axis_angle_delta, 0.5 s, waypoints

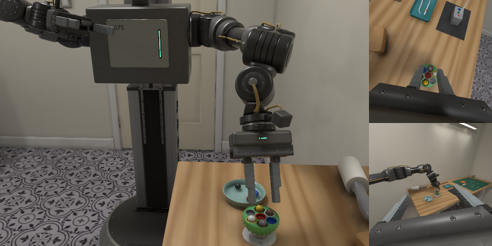R 441 -46 360, 50 86 -7, 85 -47 25, 110. L 787 361 98, 53 7 -84, 13 -99 0, 33. Camera 1322 260 474, -92 -8 -39, -8 100 -2

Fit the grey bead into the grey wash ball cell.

right position: 0.0 0.0 0.0
left position: 1.6 -0.1 -2.6; rotation: 0.55 0.83 -0.04 0.1; gripper: 2.2
